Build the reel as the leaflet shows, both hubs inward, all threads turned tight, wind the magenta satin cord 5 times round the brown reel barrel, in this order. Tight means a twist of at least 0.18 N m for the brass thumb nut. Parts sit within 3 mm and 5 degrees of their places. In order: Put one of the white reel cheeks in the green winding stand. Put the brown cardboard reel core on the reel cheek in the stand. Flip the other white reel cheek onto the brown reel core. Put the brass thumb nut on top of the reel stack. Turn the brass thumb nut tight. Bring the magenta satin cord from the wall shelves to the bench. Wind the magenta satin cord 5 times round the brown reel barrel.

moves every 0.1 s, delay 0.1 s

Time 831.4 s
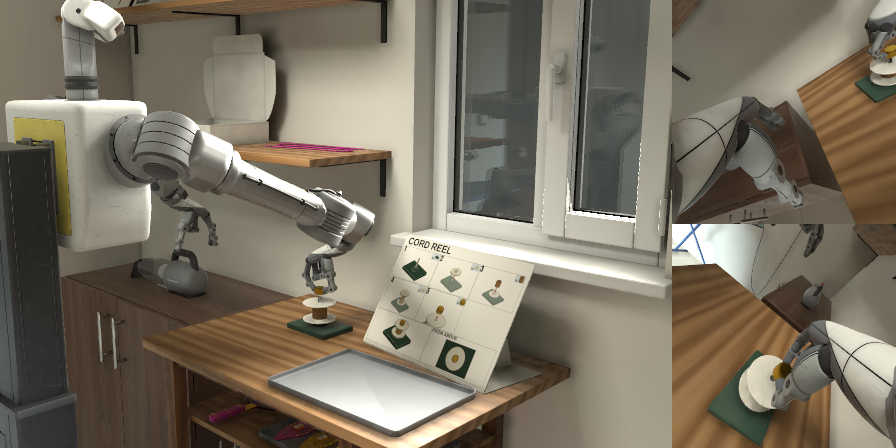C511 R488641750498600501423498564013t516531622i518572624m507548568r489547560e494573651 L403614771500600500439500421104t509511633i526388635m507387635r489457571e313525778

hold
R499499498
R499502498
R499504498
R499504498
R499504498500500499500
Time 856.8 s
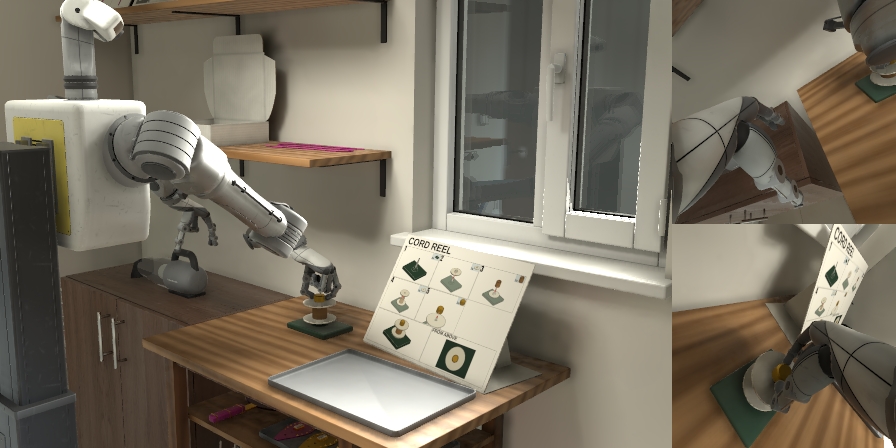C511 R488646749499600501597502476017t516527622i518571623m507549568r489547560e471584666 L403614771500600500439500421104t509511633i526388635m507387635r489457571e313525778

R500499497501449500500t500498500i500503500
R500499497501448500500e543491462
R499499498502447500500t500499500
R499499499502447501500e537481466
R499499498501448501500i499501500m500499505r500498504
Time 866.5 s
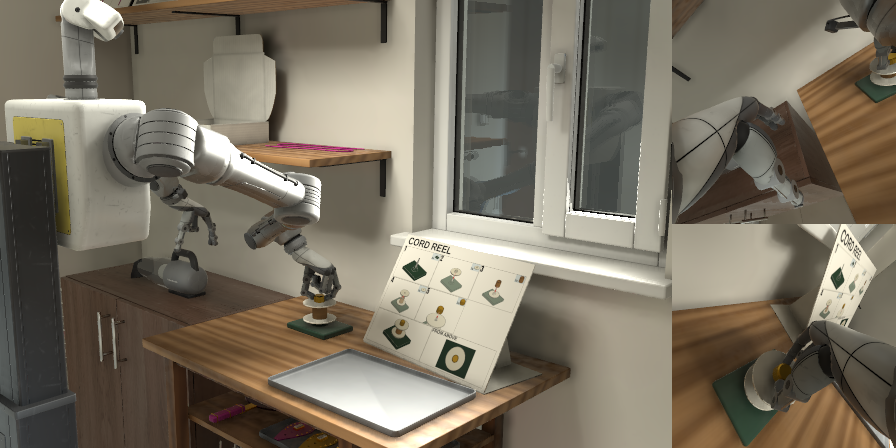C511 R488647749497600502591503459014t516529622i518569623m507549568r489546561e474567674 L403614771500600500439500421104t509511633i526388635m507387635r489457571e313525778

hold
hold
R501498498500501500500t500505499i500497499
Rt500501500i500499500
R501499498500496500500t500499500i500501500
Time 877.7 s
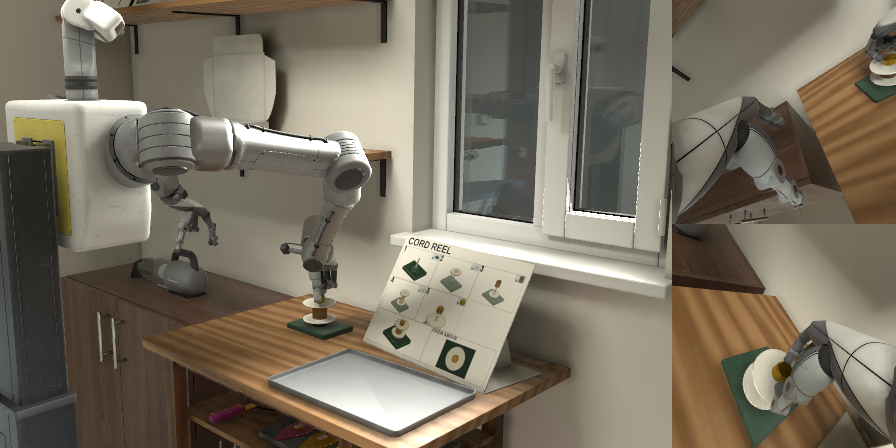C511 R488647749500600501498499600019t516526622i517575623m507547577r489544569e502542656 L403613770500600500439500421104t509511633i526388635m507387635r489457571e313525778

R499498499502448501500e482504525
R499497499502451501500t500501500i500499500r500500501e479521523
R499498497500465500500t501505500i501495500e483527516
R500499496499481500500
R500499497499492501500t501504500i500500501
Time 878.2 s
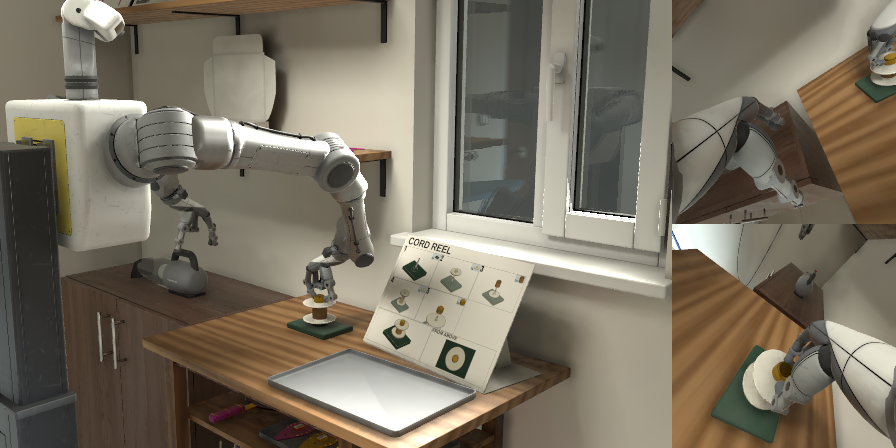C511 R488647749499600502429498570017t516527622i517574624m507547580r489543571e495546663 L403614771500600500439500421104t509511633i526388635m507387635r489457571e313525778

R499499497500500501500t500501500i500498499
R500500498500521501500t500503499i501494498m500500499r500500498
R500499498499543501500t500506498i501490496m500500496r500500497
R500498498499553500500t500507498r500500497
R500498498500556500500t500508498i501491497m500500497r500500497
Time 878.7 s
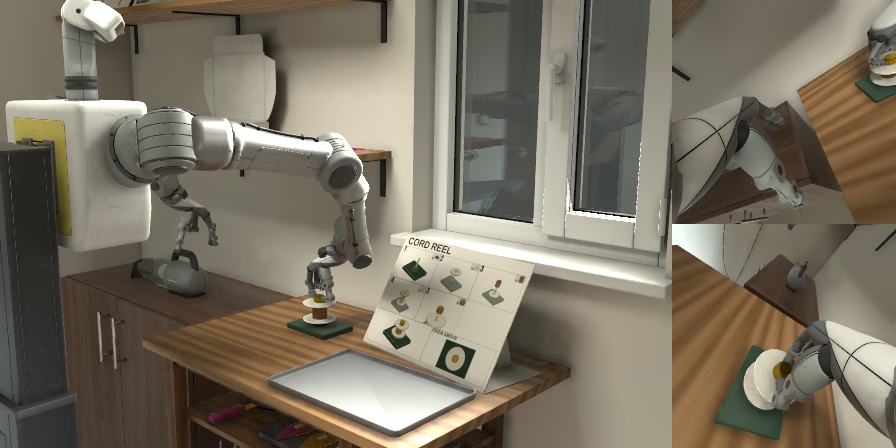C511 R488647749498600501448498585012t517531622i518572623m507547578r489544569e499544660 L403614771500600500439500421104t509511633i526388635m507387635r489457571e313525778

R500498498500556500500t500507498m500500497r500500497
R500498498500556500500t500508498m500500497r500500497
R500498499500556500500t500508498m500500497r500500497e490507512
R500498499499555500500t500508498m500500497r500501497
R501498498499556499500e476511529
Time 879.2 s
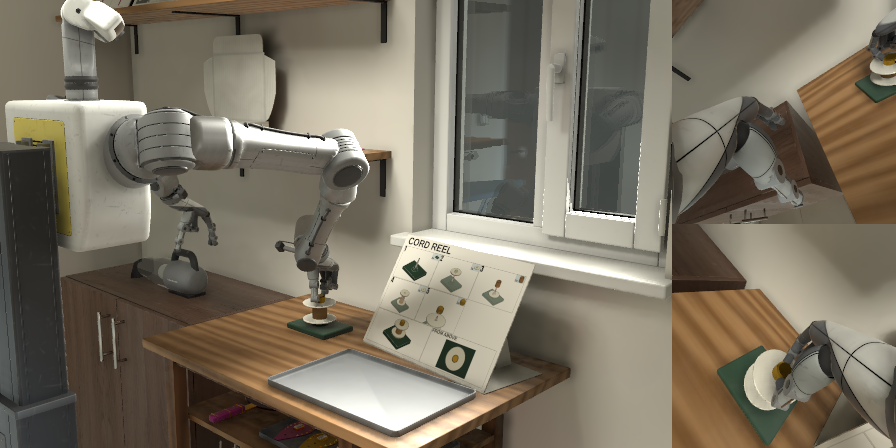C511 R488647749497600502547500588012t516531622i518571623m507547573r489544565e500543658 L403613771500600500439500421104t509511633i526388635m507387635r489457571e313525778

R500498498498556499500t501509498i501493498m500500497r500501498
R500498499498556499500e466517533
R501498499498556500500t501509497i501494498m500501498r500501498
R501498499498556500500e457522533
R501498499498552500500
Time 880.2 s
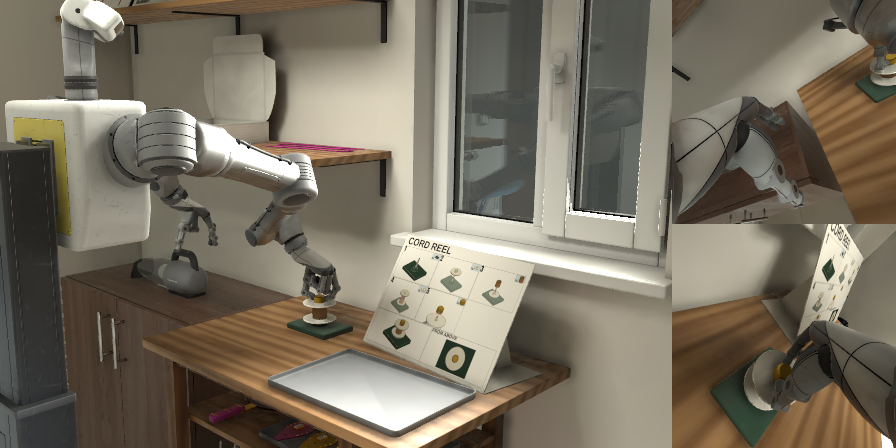C511 R488647749498600501590502457014t516529622i518569623m507548568r489546560e475557679 L403614771500600500439500421104t509511633i526388635m507387635r489457571e313525778

Rt500503500i500499500
R500498498500497500500t500499500i500501500r500499500
R500498498501488499500r500499500
R501499498501472499500t500499499e521488487
R501499498501457500500i500501500
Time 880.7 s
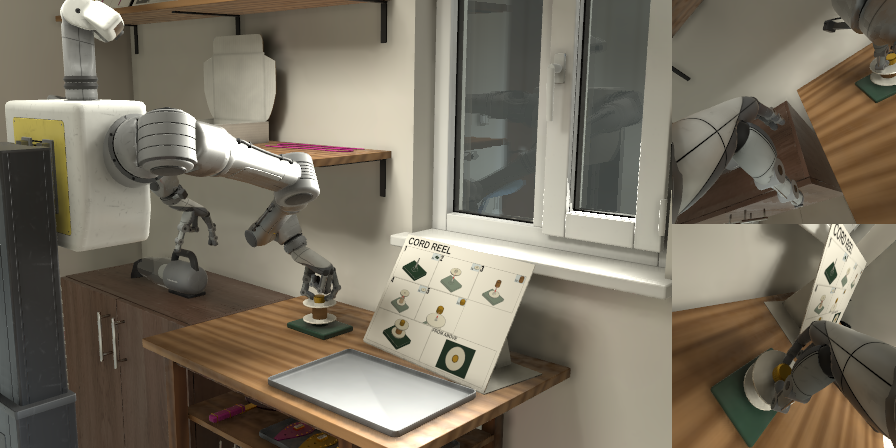C511 R488647749499600501593502464016t516527622i518571623m507548568r489545560e477556678 L403614771500600500439500421104t509511633i526388635m507387635r489457571e313525778

R500499497501450500500t500498500i500503500e533481477
R500499497501448500500t500498500
R499499498501447500500e529484473
R499498499501448500500t500500501i499502500m500499505r500499504
R499498498502448501500t500501500m500500506r500499506e523490474
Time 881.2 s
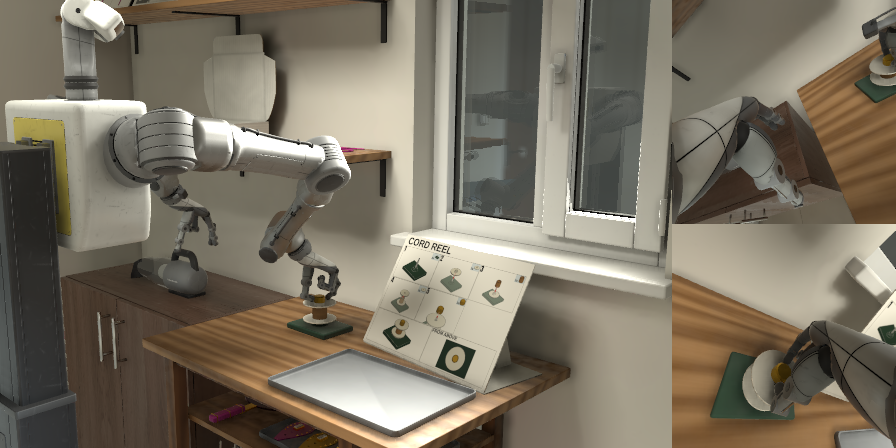C511 R488647749500600500587500550020t515525622i518574623m507548568r489545560e493546666 L403613770500600500439500421104t509511633i526388635m507387635r489457571e313525778

R500499498502448501500t500501500m500500507r500499506
R501499498502448501500m500500506r500499506
R500499497501448501500m500499505r500499505
R500499498501448501500
R500499499502448501500
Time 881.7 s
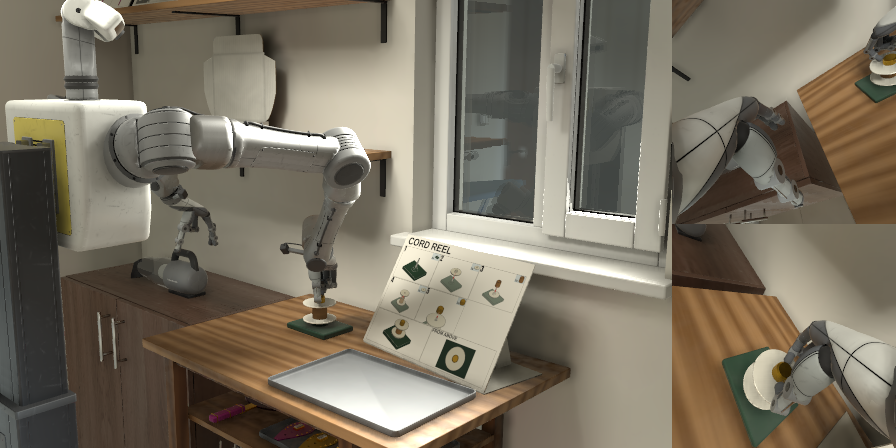C511 R488647749500600501498499600019t516525622i517575623m507547579r489543570e502541656 L403613770500600500439500421104t509511633i526388635m507387635r489457571e313525778

R500498499501448501500e486515516
R501497499501451500500t500502500i500499500m500501501
R501498498500465500500t501505500i501496500
R499498499500481501500
R499499498500491501500t501505500i500501500
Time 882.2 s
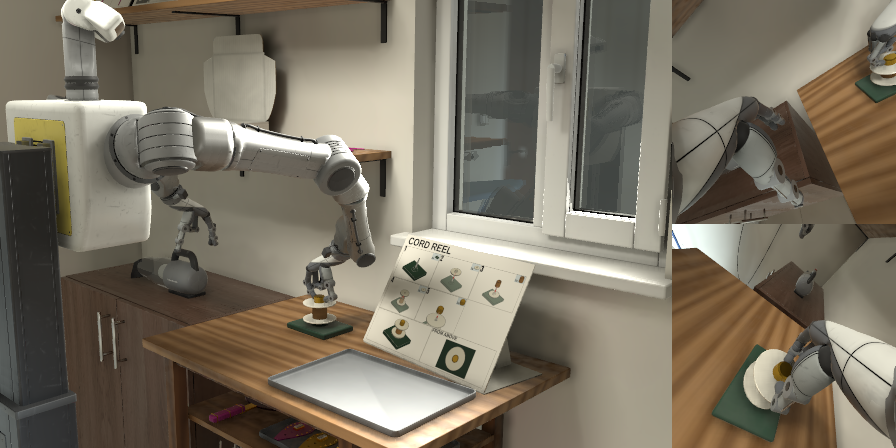C511 R488647749500600502429498570017t516527622i517575623m507547580r489543571e496547663 L403614771500600500439500421104t509511633i526388635m507387635r489457571e313525778

R500499498500499501500t500501500i500498500
R500499498500519501500t500503499i500495498m500500498r500500498
R500499498499538500500t500506498i501491497m500500496r500500497
R500498498499547500500t500507498i501492497r500500497
R500497499500549500500t500508498i501491497m500500497r500500497
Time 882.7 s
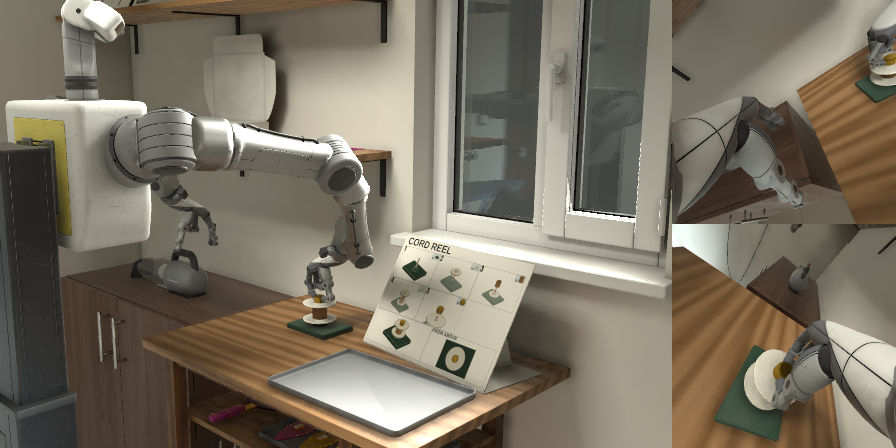C511 R488647749499600501444499583013t516531622i518573623m507548578r489543569e498545660 L403614771500600500439500421104t509511633i526388635m507387635r489457571e313525778

R500498498500549500500t500508498m500500497r500500497
R500498498500549500500t500508498i501492498m500500497r500500497
R500499499500549500500t500508498m500500497r500501497
R500499499500550500500t500509498m500500497r500501497e488504516
R498499499499550500500t500509498m500500497r500501497
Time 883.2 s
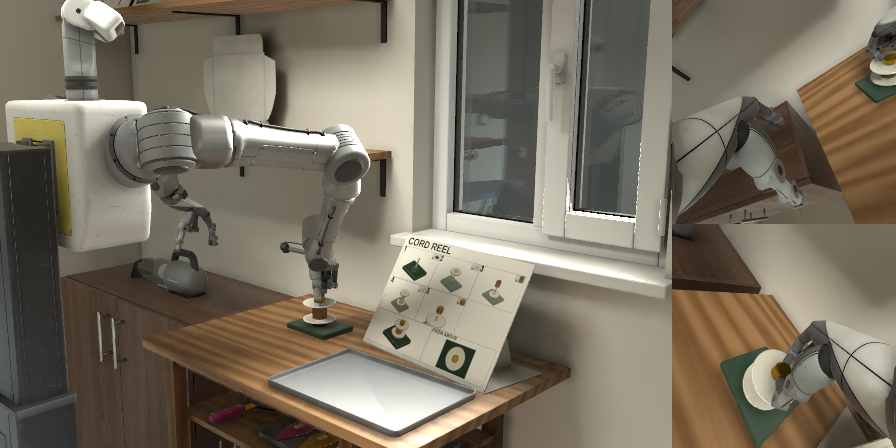C511 R489647749497600501540500592012t516530622i518571623m507548573r489544564e500541659 L403613770500600500439500421104t509511633i526388635m507387635r489457571e313525778

R499499499498549499500t501509498m500500497e478509527
R497499500498549499500t501509497m500500497r500501498
R498498501499549499500e470514531
R498498502498549499500
R498498501498546499500t501510497i501496498m500501499r499501500
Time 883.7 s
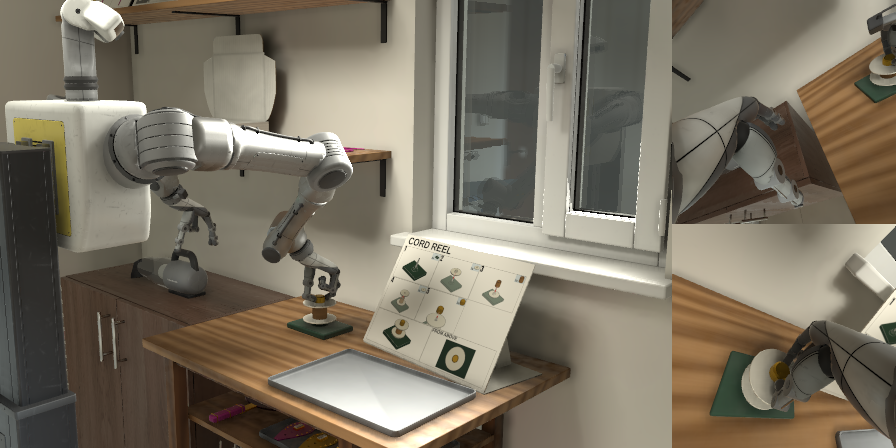C511 R489647749497600502597502525013t516529622i518569623m507548568r489545561e488547671 L403613770500600500439500421104t509511633i526388635m507387635r489457571e313525778

R499499499498530499500e475512519
R500499498t501511497
Rt501509498
Rt501510498
Rt500508498i500495499
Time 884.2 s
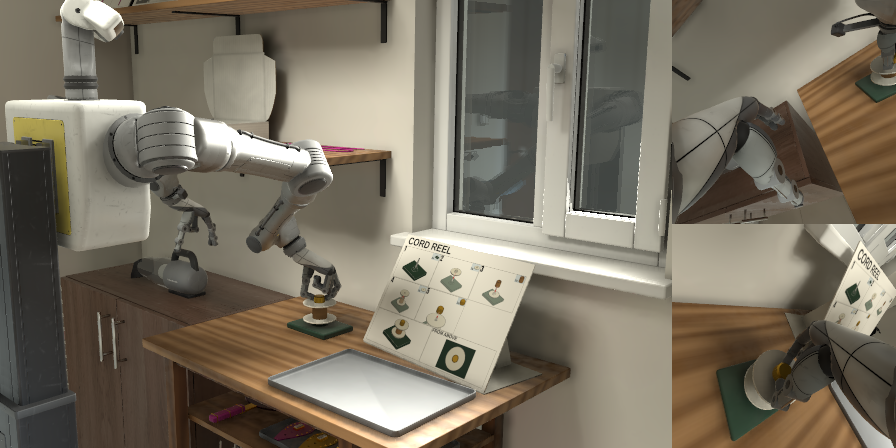C511 R488647749498600501600502490013t516530622i518570623m507549568r488546561e482550676 L403614771500600500439500421104t509511633i526388635m507387635r489457571e313525778

R501499498500498500500t500503500i500498500
R501499497500495500500t500499500i500501500
R501499497500493500500
R500499497501490500500t500499499
R500499498501485500500i500501500
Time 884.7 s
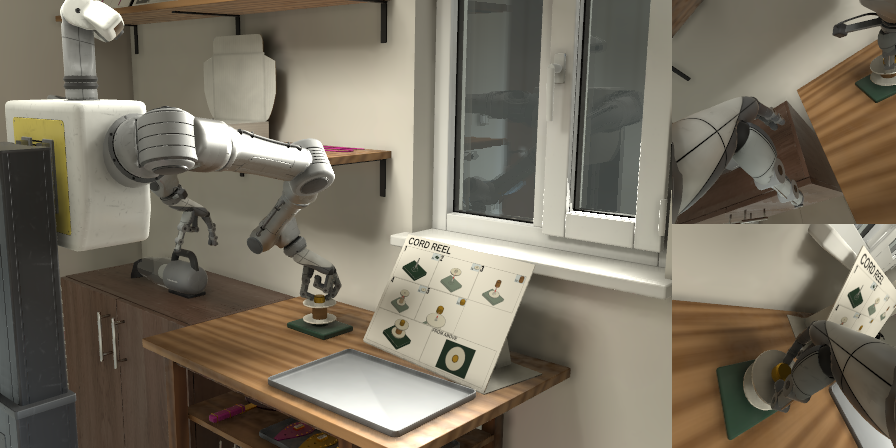C511 R488647749498600501600502497016t516528622i518571623m507549568r488546561e483549675 L403614771500600500439500421104t509511633i526388635m507387635r489457571e313525778

R500499498501483500500i499499501m500498513r501497511
R500499498500487500500t500500501i500496501
R500499498500493500500
R499499499i500499500
R499499499501501500500t500507498i501493497m500501499r500500499
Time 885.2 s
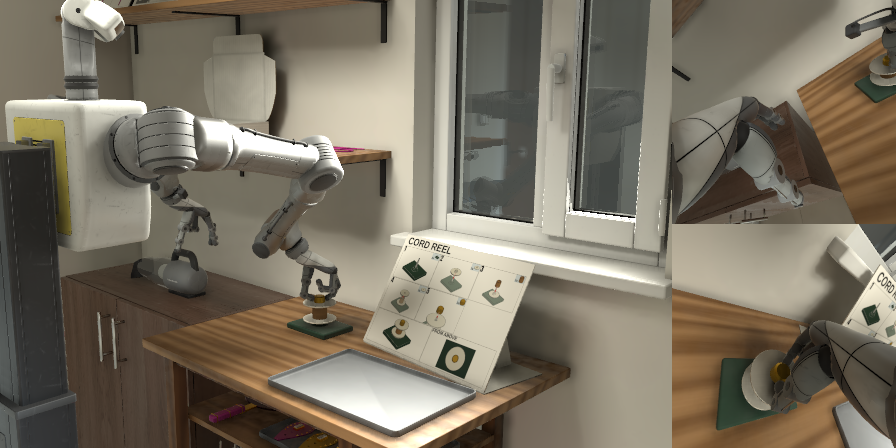C511 R488647749499600501598501519015t516527622i518570624m507546580r489543571e488547671 L403613770500600500439500421104t509511633i526388635m507387635r489457571e313525778

Rt501514496i502487494m500500496r500500497
R499499499500502500500t501518494i503483491r500500497
R499499499500508501500t501518494i503481491m500500496r500500497e492502508
R499498499500515501500t501520493i504480490m500500497r500500497
R499498500500518500500t501522493i504479490m500500497r500500497
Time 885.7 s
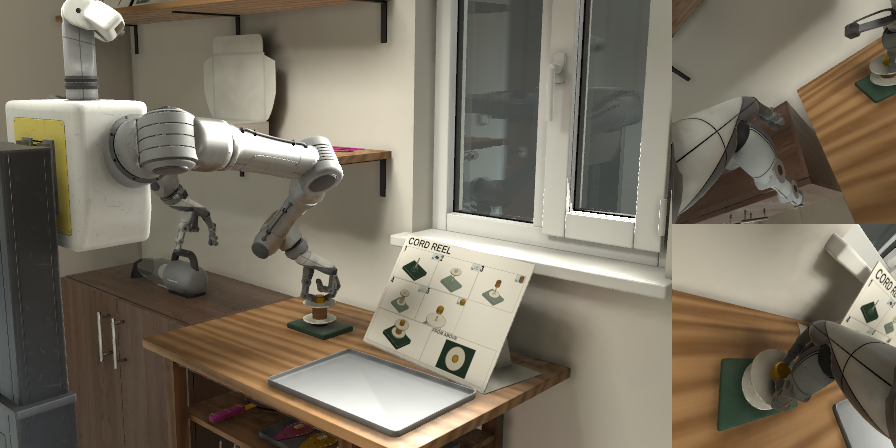C511 R488647748498600501599502514012t516530621i518568623m507547576r489543568e487547672 L403613770500600500439500421104t509511633i526388635m507387635r489457571e313525778

R499498500499518500500t501522493m500500497r500500497
R499498500499512500500t502522493m500500497r500501497
Rt502522492m500500497r500501497
Rt502522492m500500497
Rt502522492m500501498r500501498
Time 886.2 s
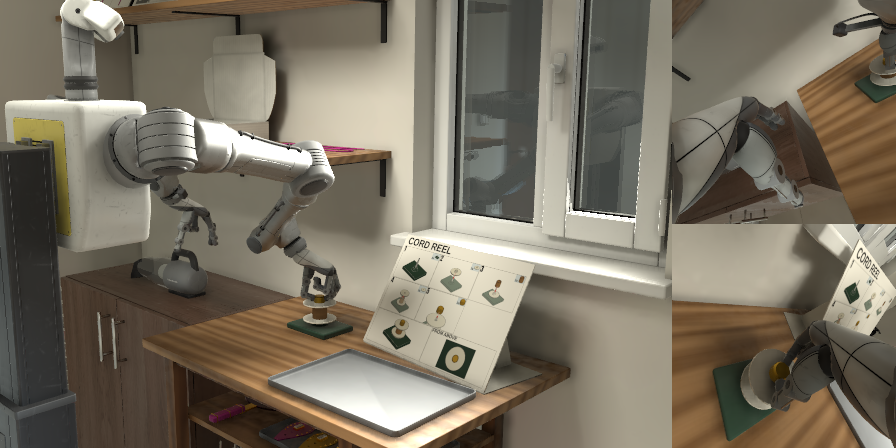C511 R488647748498600501600502491011t516530622i519567623m507547571r489544563e483550675 L403613770500600500439500421104t509511633i526388635m507387635r489457571e313525778

R500499499500500500500t502522492m500501498
Rt502522492m500501499r500501499
Rt502522492m500501499r500502499
Rt502522492
R500499498500500500500t502522492
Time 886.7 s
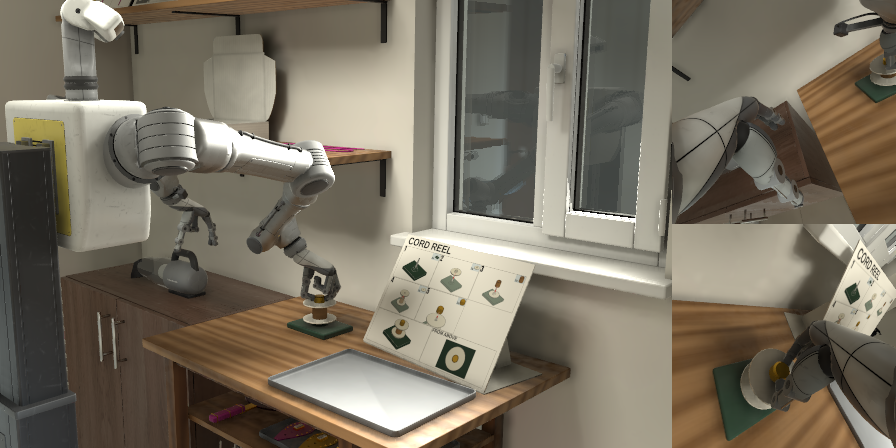C511 R488647748498600501600502491012t516530622i519567623m507548568r489546560e483550675 L403613771500600500439500421104t509511633i526388635m507387635r489457571e313525778

Rt502522492
R500499499t502522492
Rt502522492
R500499498500500500500t502522492
Rt502522492
Rt502522492
Rt502522492
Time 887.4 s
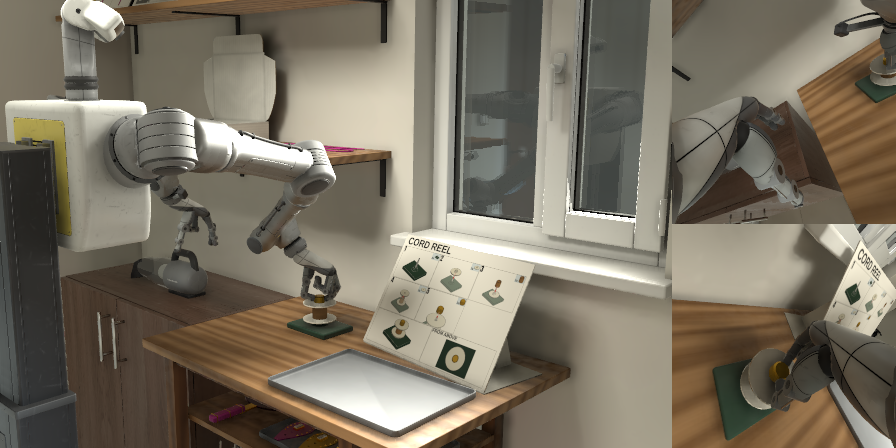C511 R488647748498600500600502492012t516530621i519567623m507549568r489547560e484550675 L403614771500600500439500421104t509511633i526388635m507387635r489457571e313525778

Rt502522492
R500499499500500500500t501512496i502489495
R500498502501498500500t500501500i500499500
R500498503501496500500t500499500i500501500
R500498502501493500500
R500499501500488500500t500500499
R500499500500482499500i500500499
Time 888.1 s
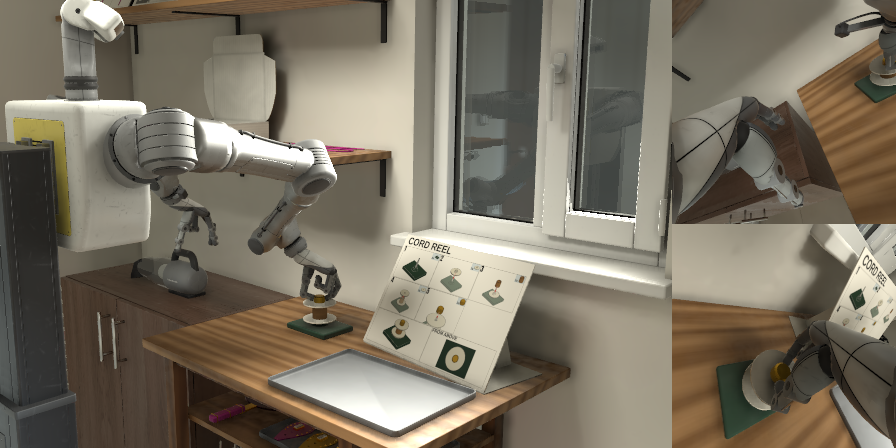C511 R488647749498600501600502501016t516527622i518570623m507549568r489547560e484549674 L403613770500600500439500421104t509511633i526388635m507387635r489457571e313525778

R499499499501481500500t500508499i500494498m499498511r500497510
R499499498501488500500t501517497i502485494m500498509r500497508
Rt501518495i503482492m500500502r500499502
R500499498t500511497i502487495m500500497
Rt500508498i502490496m500500497
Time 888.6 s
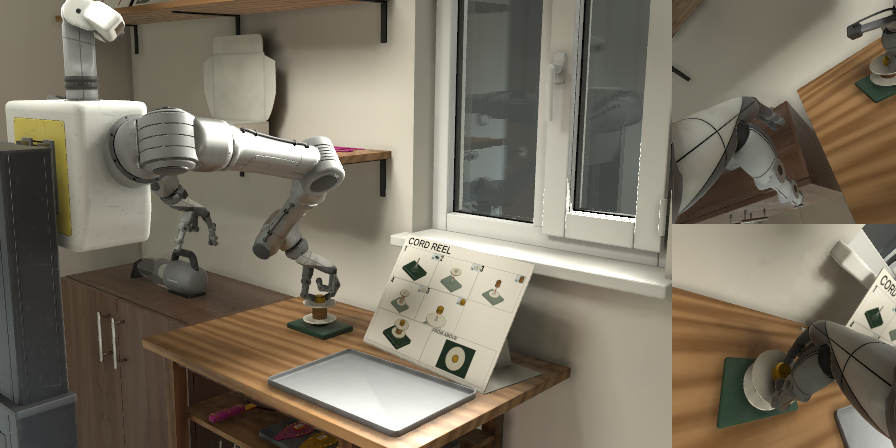C511 R488647749499600501598501522012t516530621i518569623m507547574r489544566e488547671 L403613771500600500439500421104t509511633i526388635m507387635r489457571e313525778

R500499498500501500500t500508498m500500497r500501497e497499503
R500499498500505500500t500509498m500500497e495500504
R500499498500512501500t500509498m500500497r500501497e491505508
R500499498500518501500t500509498m500501498r500501498
R500499498500521500500t500510497i501489496m500501498r499501498
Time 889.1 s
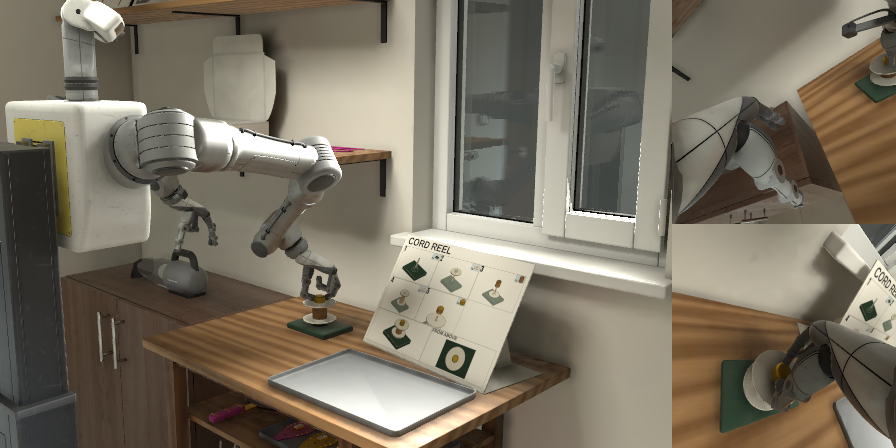C511 R488647749498600501600502506013t516529622i519569623m507547569r489546561e486548673 L403613771500600500439500421104t509511633i526388635m507387635r489457571e313525778

R499499498499518500500t501513496i502487495m500501499
R499499500t501516495i502486494m500501499
Rt501519495i503484493
Rt501521493i503482491
Rt502523492i504480490
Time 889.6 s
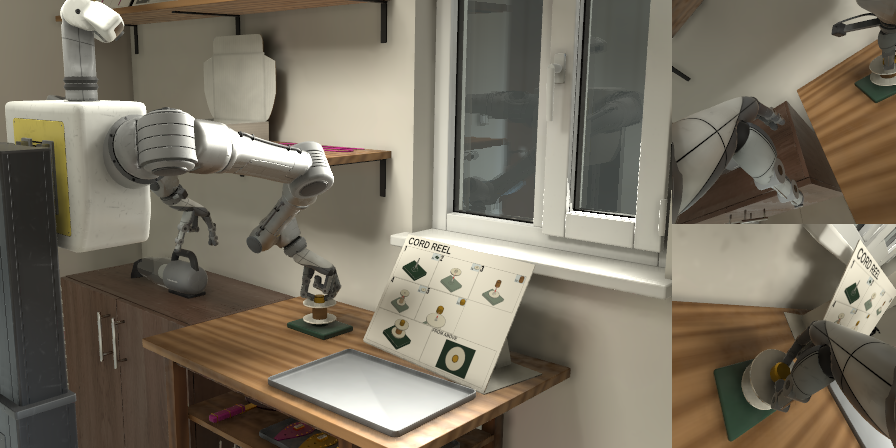C511 R488647748498600501600502490013t516529622i519568622m507549568r488547560e483551675 L403613770500600500439500421104t509511633i526388635m507387635r489457571e313525778

R500499499t501523492
Rt501522492
Rt502522493
Rt502522493
Rt502521493
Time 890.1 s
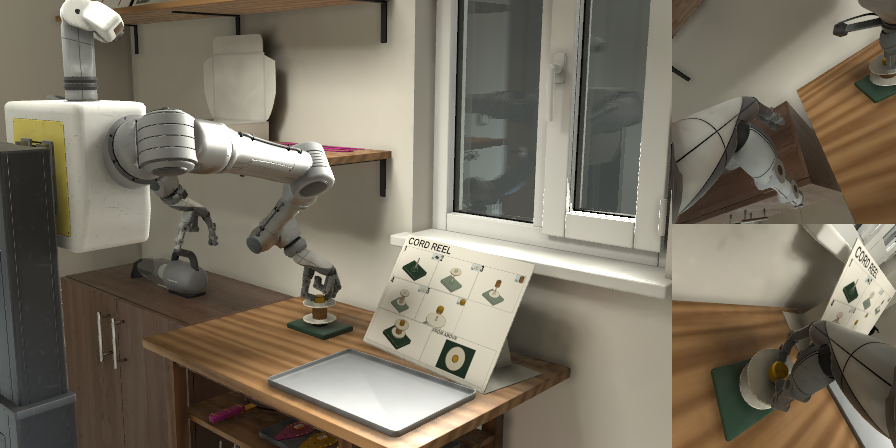C511 R488647747498600501599502490012t516530622i528567622m507549568r488547560e483551675 L403613770500600500439500421104t509511633i526388635m507387635r489457571e313525778

Rt501510497i495488494
Rt500500499i500499500
Rt500499500i501500500
Ri502501500
Rt500501500
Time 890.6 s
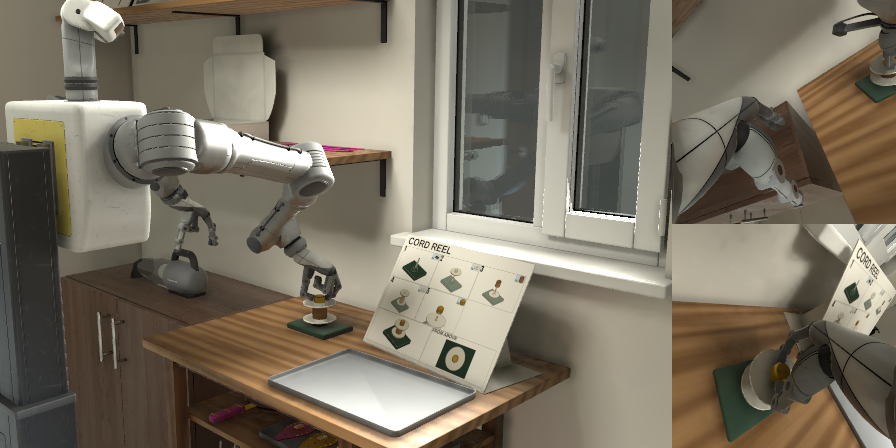C511 R488647748498600501599502490015t516527622i528568623m507549568r488547560e483551675 L403614771500600500439500421104t509511633i526388635m507387635r489457571e313525778

Rt500499500i499502500m500500501r500499501
Rt500497500i496506500m500499505r500498504
Ri495506500
Rt500499500m500499504r500499504
Rt500501501i496501501m500499505r501499505
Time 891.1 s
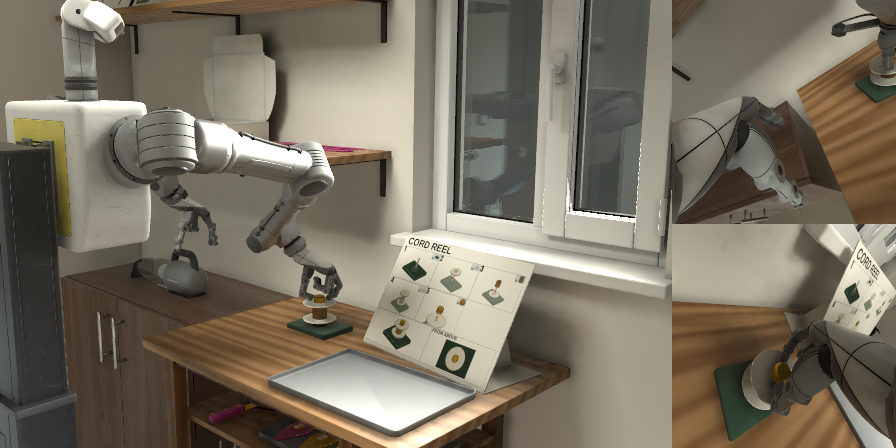C511 R488647748498600501600502490020t516525622i524575623m507548573r488544565e483550675 L403613771500600500439500421104t509511633i526388635m507387635r489457571e313525778

Ri497500501m500499506r501499505
Ri497500500m500500505r500500504
Ri497500500r500500503
Ri497500500m500500502
Rm500500501
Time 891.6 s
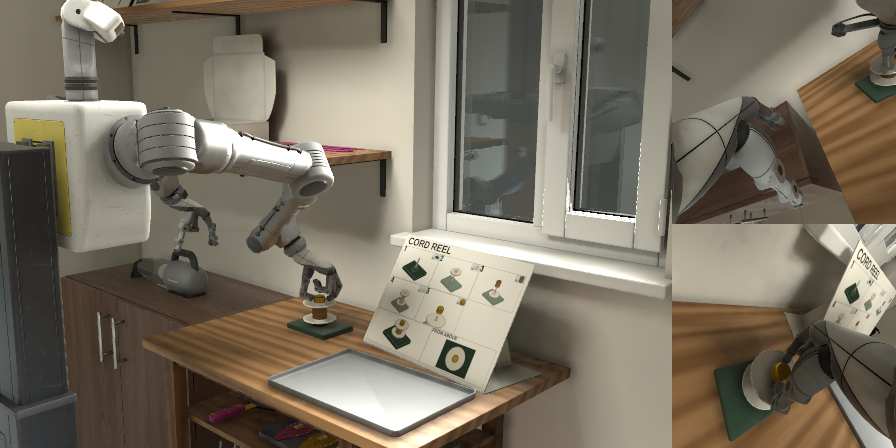C511 R488647749498600501600502490019t516526623i518575624m507547579r489544571e483550675 L403613771500600500439500421104t509511633i526388635m507387635r489457571e313525778

R500499498
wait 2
R500498499501492500500
R499498500501484499500
R499498500501480499500
R499499499500481500500
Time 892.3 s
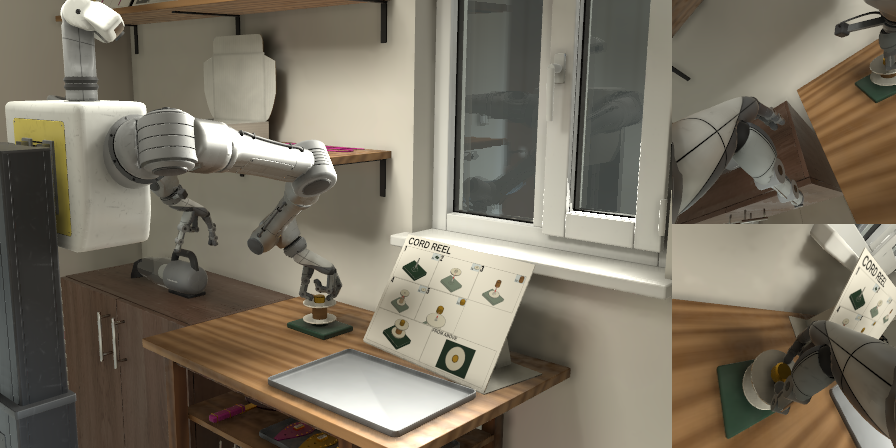C511 R488646749499600501600501506019t516526623i518575624m507547580r489544571e486549673 L403614771500600500439500421104t509511633i526388635m507387635r489457571e313525778

R499499499500489501500
hold
R499500499501499500500
Rt500502500i500498500
Rt501506500i500495500
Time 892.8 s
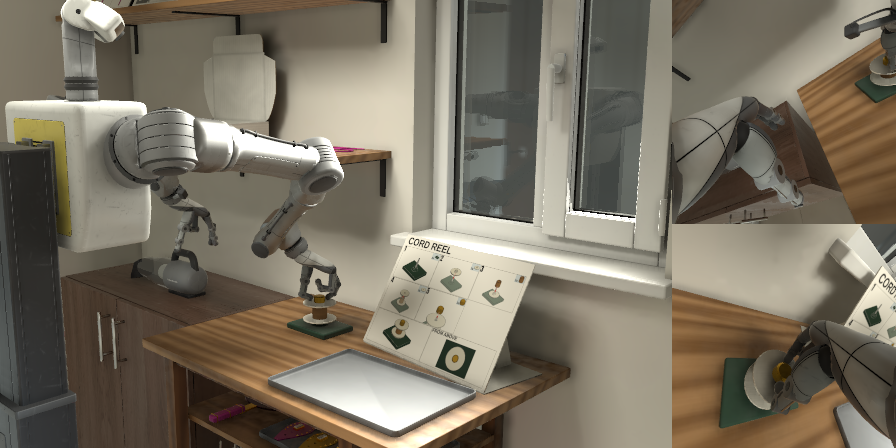C511 R488647749499600501598501520019t516526623i518575624m507547580r489544571e488548671 L403613771500600500439500421104t509511633i526388635m507387635r489457571e313525778

Ri500495500
Rt501506500i500500499
R500499498t500505499i501495498
Rt501514495i503485494m500500497r500500497
Rt502521491i504477489
Rt502524490i504476488m500500496r500500497
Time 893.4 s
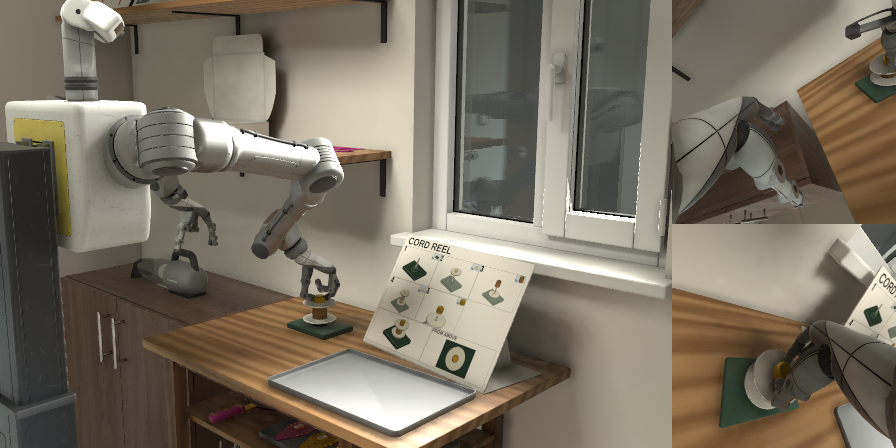C511 R488647749499600501598501520012t516531622i518572623m507547578r489544569e488548671 L403614771500600500439500421104t509511633i526388635m507387635r489457571e313525778

Rt502524491m500500497r500500497
Rt502524491m500500497r500500497
Rt502524491m500500497r500500497
Rt502524491m500500497r500501497
Rt502524491m500500497r500501497
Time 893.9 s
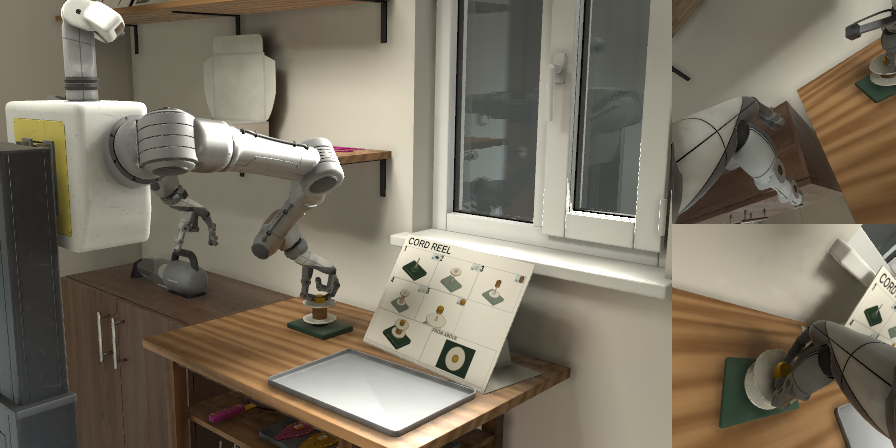C511 R488647749499600501598501520011t517532622i518571623m507547573r489544565e488548671 L403613771500600500439500421104t509511633i526388635m507387635r489457571e313525778

Rt502524491m500500497r500501497
Rt502524491m500500497r500501498
Rt502524491i504477489m500501498r500501498
R501497498t502524491m500501498r500501499
Rt502520493i504480492m500501499r500501499
Rt502520493m500501499
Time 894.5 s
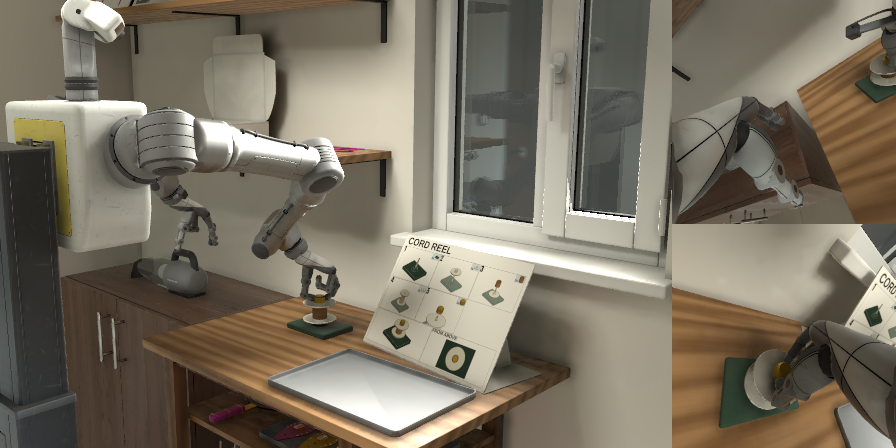C511 R488647749499600501598501520012t517531622i518571623m507548568r489546560e488548671 L403614771500600500439500421104t509511633i526388635m507387635r489457571e313525778

Rt502521492i504480491
Rt502522492
R500498499500503500500t502522492e495499505
R500498499500507500500t502523492i502479490
R500498499500510500500t503524491i503477489
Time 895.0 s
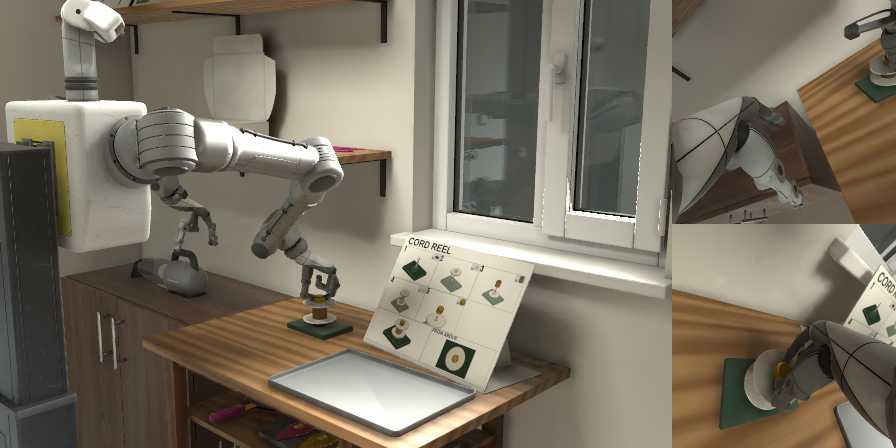C511 R488647749499600501599501517012t516531622i519571623m507549567r489546560e488548672 L403613771500600500439500421104t509511633i526388635m507387635r489457571e313525778

R500498498500511501500t502522491i503479490
R500498498500511501500t502519493i501483492
R500498498500510500500t502521492i499482491
R499498497500510500500t503524491i503480490
R500499498500497500500t503525490i504479489
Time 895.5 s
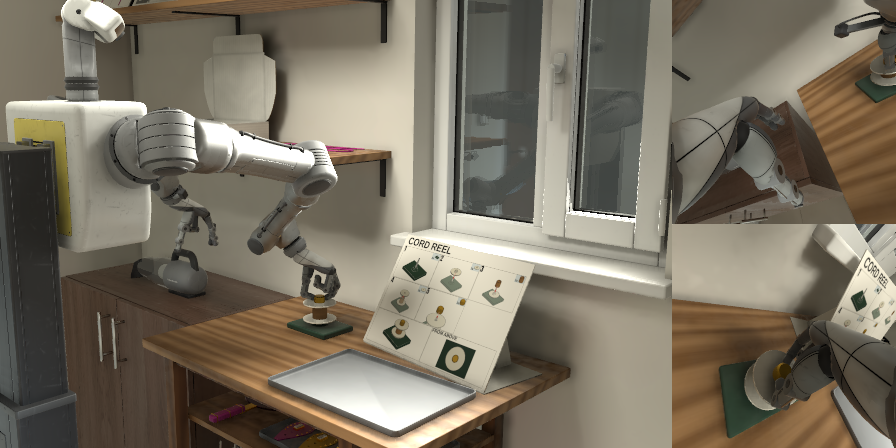C511 R488647749499600501600501498012t516531622i518570623m507549567r489546560e485550674 L403614771500600500439500421104t509511633i526388635m507387635r489457571e313525778

R500499499t503525491
Rt503525491
Rt503525491
Rt503524491i499479489
Rt504525490
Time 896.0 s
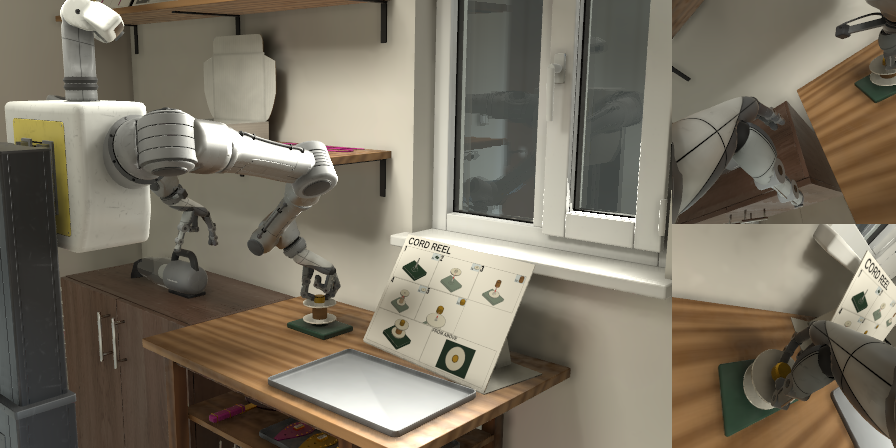C511 R488647749499600501600501502012t517531622i522570623m507549567r489546560e485550674 L403613770500600500439500421104t509511633i526388635m507387635r489457571e313525778

hold
hold
hold
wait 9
R500498500500504500500
R500498501500509500500
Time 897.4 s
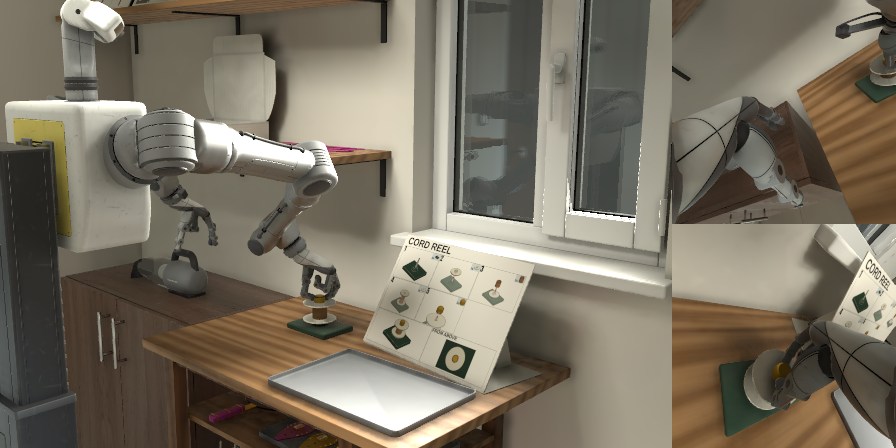C511 R488647749499600501600501502012t517531622i520570623m507549567r489546560e484550674 L403613771500600500439500421104t509511633i526388635m507387635r489457571e313525778

R500498501500511500500
R499498501500510500500
R500499501500507500500
hold
hold
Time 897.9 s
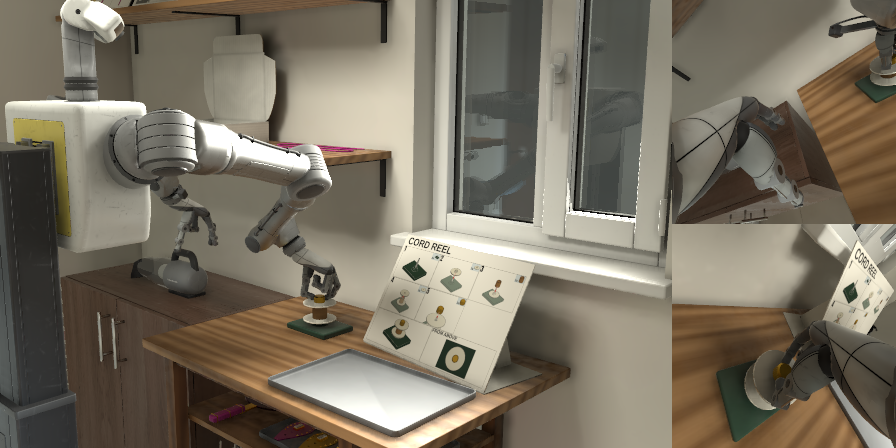C511 R488647750499600501599501487012t517531622i520570623m507549567r489546560e481552676 L403613770500600500439500421104t509511633i526388635m507387635r489457571e313525778

R500499500t506525491i502479490
Rt507525491
Rt507525491
R500499500501501501500t507525490
R500499500501506501500t507525490
R500499500500510501500t507525490e489503508
R500499500500508500500t507525490
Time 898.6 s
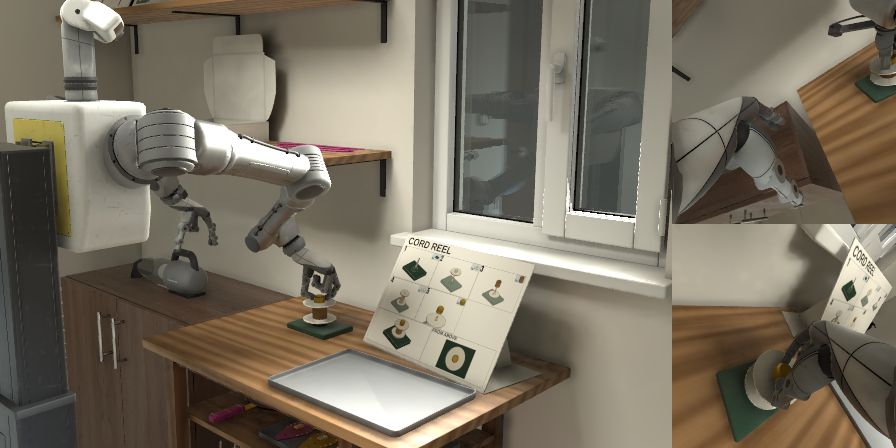C511 R488647750499600502599502484012t517531622i521570623m507549567r489546560e481553676 L403613770500600500439500421104t509511633i526388635m507387635r489457571e313526778

Rt507525490
Rt507525490
Rt507525490
Rt507525490
Rt507525490
R500499499500500500500t508525490
Rt508525490
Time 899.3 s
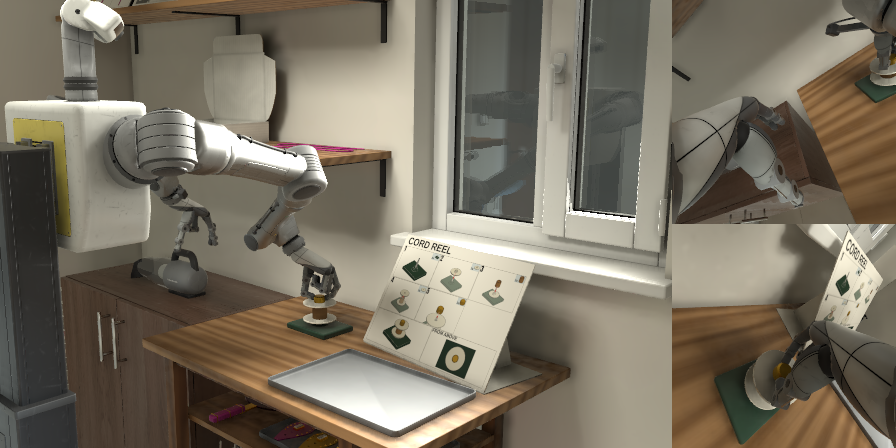C511 R488647750499600502597501477012t517532622i521570623m507549567r489546560e479553677 L403613770500600500439500421104t509511633i526388635m507387635r489457571e313526778

Rt508525490
Rt508525490
R500499498500500500500t508525490
Rt508525490
Rt508525490
Rt509525490
Rt508523491
R500499499t504512497i500490496
R500499500500500501500t500500501i500499500
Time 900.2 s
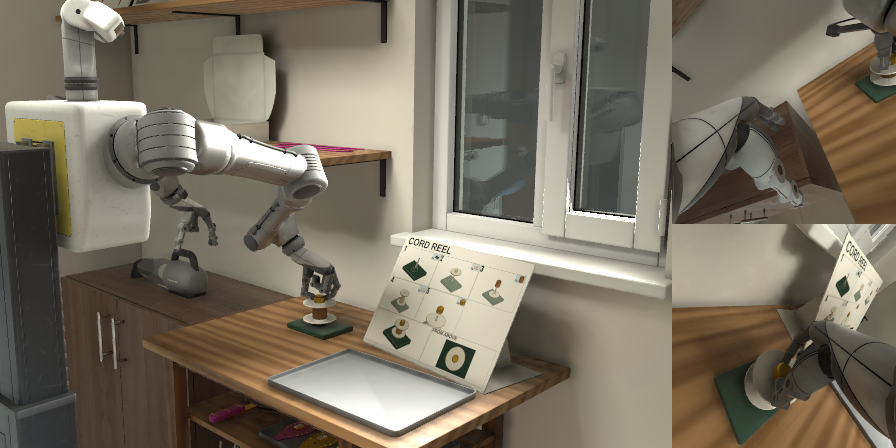C511 R488647749500600501598501478012t517531622i521570623m507549567r489546560e479553677 L403613771500600500439500421104t509511633i526388635m507387635r489457571e313525778

R500499500500496501500t500499500i500501500
R500499500501491501500
R500499500501478501500t500500499i500500499
R501499500501462500500t500499500i500501500e523487484
R501499498501452499500t499497500i500503500
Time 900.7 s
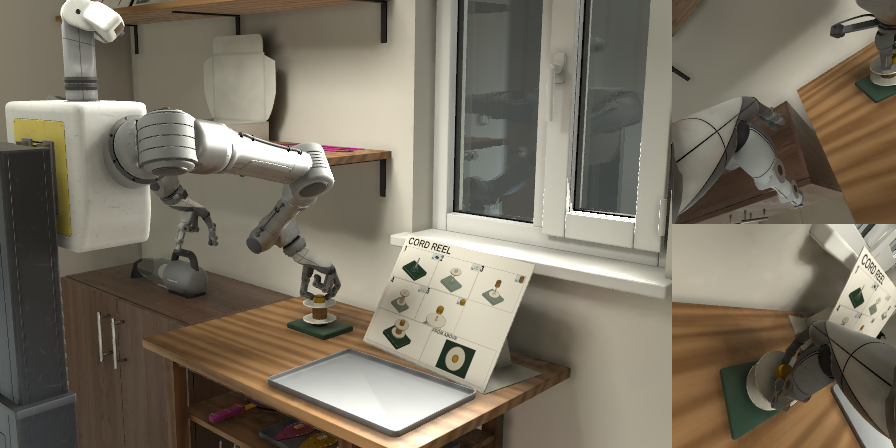C511 R488647751498600501599501512015t516529622i521572623m507549567r489546560e486549673 L403614771500600500439500421104t509511633i526388635m507387635r489457571e313525778

R500499497501450500500t500499500i499502500m500499503r500499502e528485475
R500500496501462501500i497496500m500498513r500497511
R500499497501481501500
R500499499501494501500i499495500
Rt500501500i500499500
